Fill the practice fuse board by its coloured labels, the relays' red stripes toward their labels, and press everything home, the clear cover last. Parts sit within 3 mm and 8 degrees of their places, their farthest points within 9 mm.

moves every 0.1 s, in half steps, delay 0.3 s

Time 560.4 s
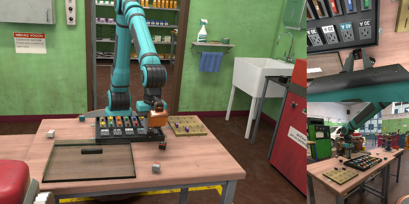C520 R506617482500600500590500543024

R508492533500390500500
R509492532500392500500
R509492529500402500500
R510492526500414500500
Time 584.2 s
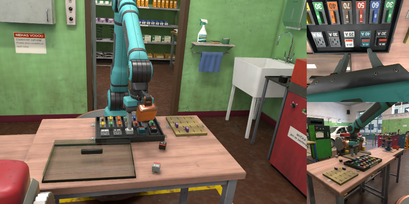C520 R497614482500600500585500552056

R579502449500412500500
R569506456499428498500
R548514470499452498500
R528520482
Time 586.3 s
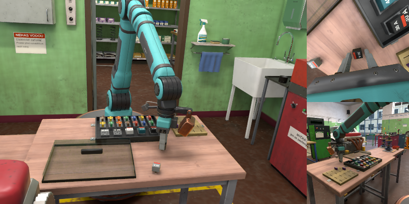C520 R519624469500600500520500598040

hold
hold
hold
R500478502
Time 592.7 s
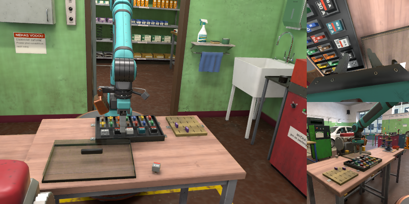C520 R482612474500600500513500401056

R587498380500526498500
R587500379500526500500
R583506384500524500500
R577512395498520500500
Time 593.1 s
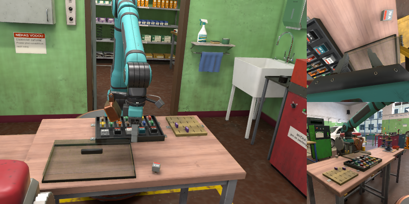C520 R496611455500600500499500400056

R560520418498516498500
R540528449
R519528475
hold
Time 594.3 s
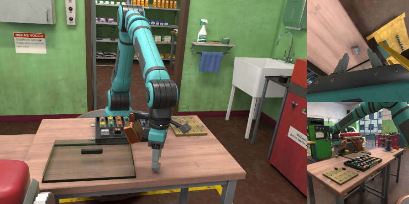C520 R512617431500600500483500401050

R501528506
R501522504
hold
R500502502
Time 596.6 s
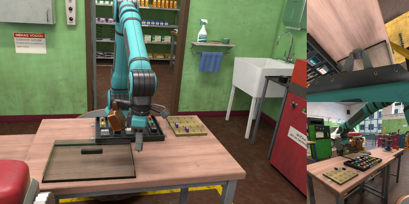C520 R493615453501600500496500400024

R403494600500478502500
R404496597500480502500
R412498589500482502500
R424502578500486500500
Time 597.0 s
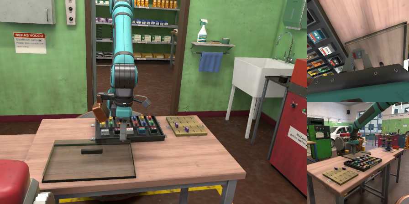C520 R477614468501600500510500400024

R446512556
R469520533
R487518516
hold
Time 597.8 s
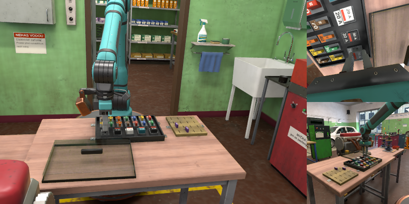C520 R461617484501600500520500402024

R500510502
R500514502
R502516502
R502516502
R500518502
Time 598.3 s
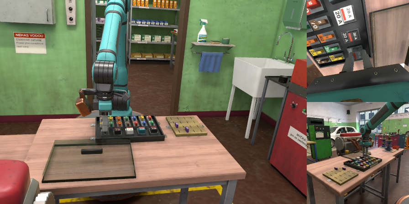C520 R461618484501600500520500402024

R500520502
R502522502
R502524502
R502520502
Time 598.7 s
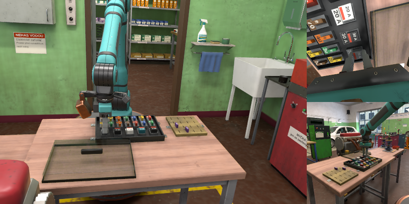C520 R461620484500600499520499402024

R502510502
R502500502
R502496502
hold
hold
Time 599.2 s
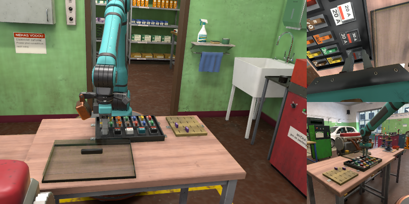C520 R461621484500600500520500402024

hold
R502496502500500498515
hold
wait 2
R500494502
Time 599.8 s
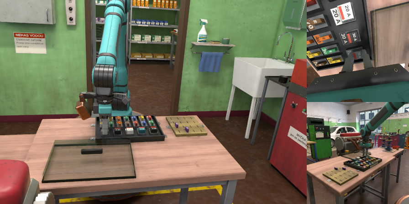C520 R461621484501600500520500402039

R498478500
R497460493
R495446462
R491444425500500502517
R488454389500502502500
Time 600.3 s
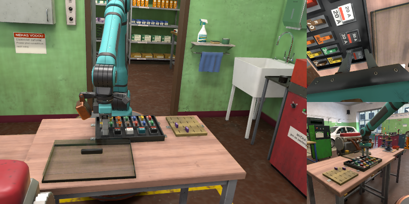C520 R461620484501600500520500402039

R486468371500504502500
R485478362
R484486362500504500500
R486490371
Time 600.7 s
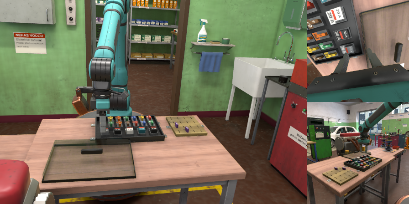C520 R459612472500600500520500402056

R486496388498504500500
R490506419
R494516452
R497516479
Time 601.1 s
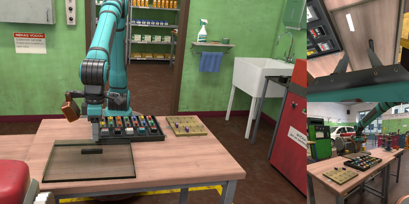C520 R457610451500600501518501402056

hold
hold
hold
hold
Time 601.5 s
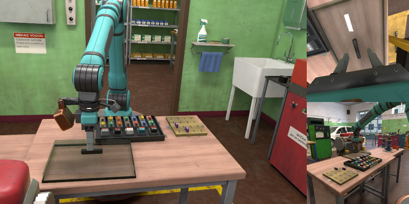C520 R456612442500600500517500401056

R503506505500500502471
R505516509
R505528509
R503532507500500500500
R502528502
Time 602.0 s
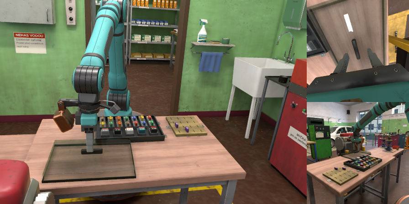C520 R456613442500600500516500401037

R500522502
hold
hold
hold
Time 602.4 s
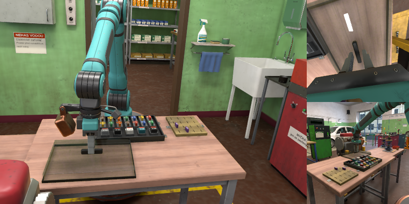C520 R456618443500600500517500401027

R502498502500500500473
hold
hold
hold
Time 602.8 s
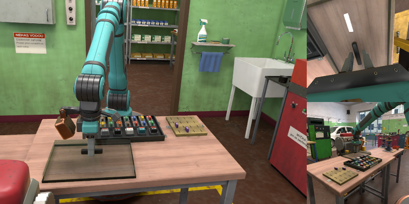C520 R456620443500600500517500401027

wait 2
R500478502
R501458504
R504426513
R510406526
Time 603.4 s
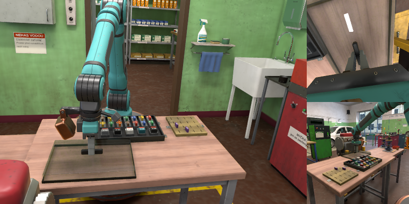C520 R456620443500600500517500401012

R522404552
R532418576500498500500
R540442598
R547464609
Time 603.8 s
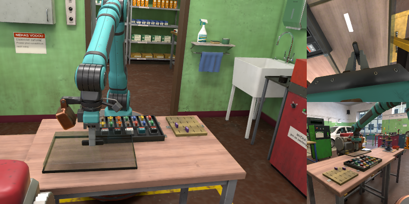C520 R458608446500600500516500401012

R547482614500498500500
R551490616
R550494619500498500500
R550496619500498498500
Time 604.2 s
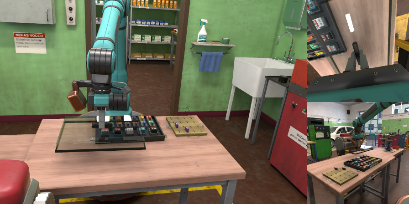C520 R465601462500600500517500402012

R550496619500496498500
R549498619
R549502619
R547512615
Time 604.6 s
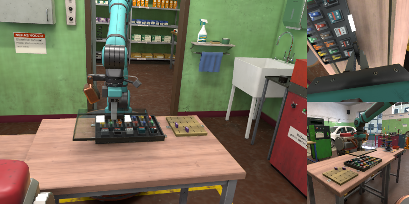C520 R472601480500600500519500402012

R541528600500498500500
R533544578
R521548549
R511544527
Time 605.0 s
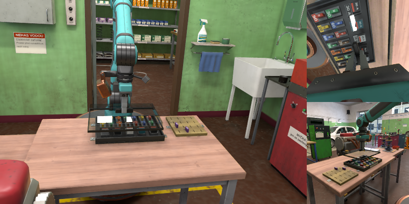C520 R480603498500600499520499402012

R504528511
hold
hold
hold
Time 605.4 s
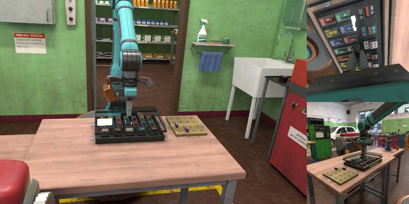C520 R483610504500600500520500402012

hold
R498502502
R498510502
R498516502
R498516502
R500516502
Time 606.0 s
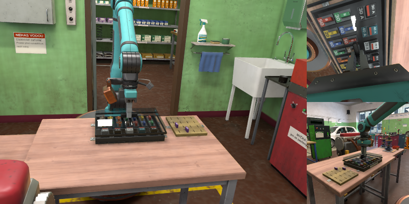C520 R483612504500600500520500402012

R500516502
R502516502
R502520502
R502526502
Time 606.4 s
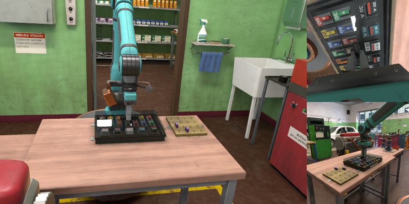C520 R482615504500600500520500402012

R502532502
R502536502
R502542502
hold
R502538502
R502520502
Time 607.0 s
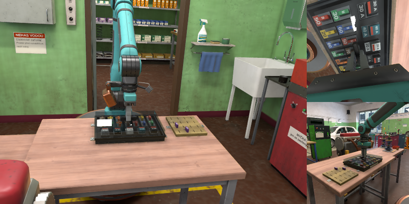C520 R482615504500600499520499402012

R502502502
R502498502
R502496502
hold
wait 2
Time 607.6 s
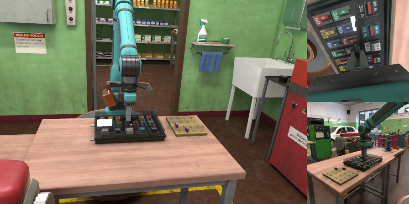C520 R482615504500600500520500402012

R500496502
hold
hold
hold
R500496502500500500524
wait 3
R502494502500500500534
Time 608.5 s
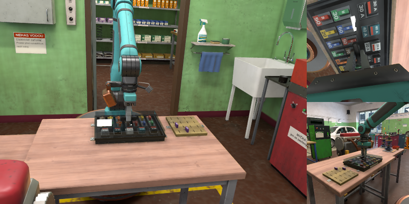C520 R482615504500600500520500402036

R502480502
R502456502500500500540
R502424502500500500540
R502396502
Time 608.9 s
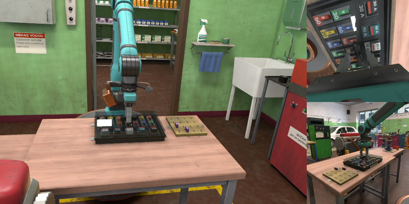C520 R482614504500600500520500402068

R502376502
R500374502
R500390502
R500418502
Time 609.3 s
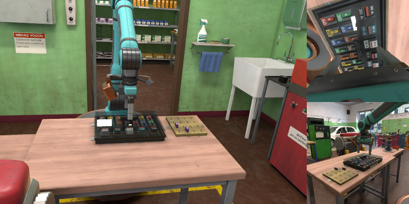C520 R482603504500600500520500402110

R500452502
hold
hold
hold
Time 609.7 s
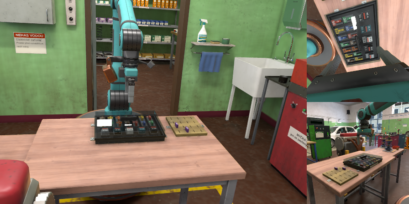C520 R482586504500600500520500402110

hold
hold
hold
hold
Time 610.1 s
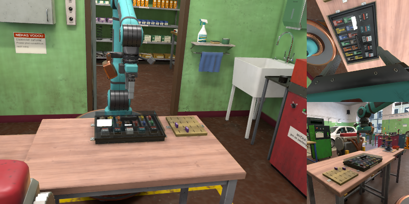C520 R482585504500600500520500402110

hold
hold
hold
hold
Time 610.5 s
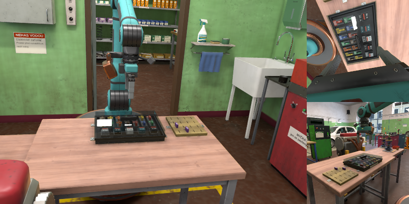C520 R482585504500600500520500402110

hold
hold
hold
hold
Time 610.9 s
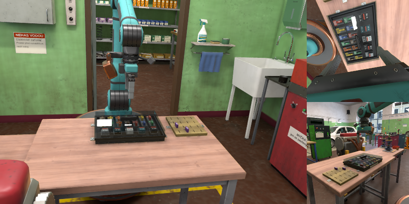C520 R482585504500600500520500402110

done
